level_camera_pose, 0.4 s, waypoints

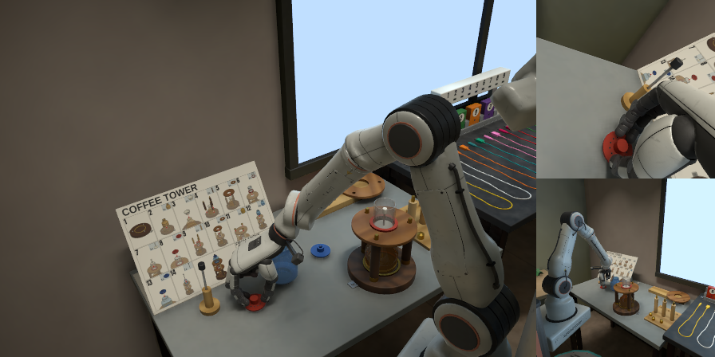R -99 902 889, 0 100 0, -100 0 2, 29, tips 22 41 177, 33 91 178, 9 91 178, -14 57 94, -31 56 85. Base. Camera 935, -4 52 85, 100 7 0
R475726472500600500400500502029t500500500i500500500m500500500r500500500l500500500 B500500500

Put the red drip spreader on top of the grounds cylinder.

R476725472501600500400501502024t500503500i500497500m500497500l500500501
